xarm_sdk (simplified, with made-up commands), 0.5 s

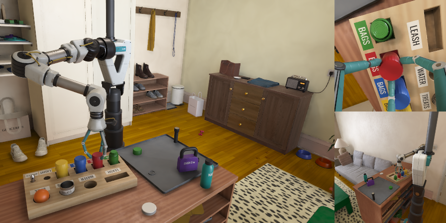R 392 -431 99, 0 0 -100, 44 -90 0, 46, tips 0 -27 198, 27 13 199, -25 18 199. Base. Camera 1262 -1061 738, -56 75 -35, 78 62 8
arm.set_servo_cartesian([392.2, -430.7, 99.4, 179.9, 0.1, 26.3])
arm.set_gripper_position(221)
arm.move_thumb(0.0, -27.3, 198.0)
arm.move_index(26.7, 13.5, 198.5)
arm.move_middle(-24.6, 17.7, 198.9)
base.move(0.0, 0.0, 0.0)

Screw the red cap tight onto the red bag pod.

arm.set_servo_cartesian([393.1, -429.6, 94.7, 180.5, 0.1, -3.2])
arm.set_gripper_position(148)
arm.move_thumb(0.0, -4.8, 191.3)
arm.move_index(-10.5, 6.3, 186.8)
arm.move_middle(3.0, -7.4, 187.0)
base.move(0.0, -0.1, 0.0)
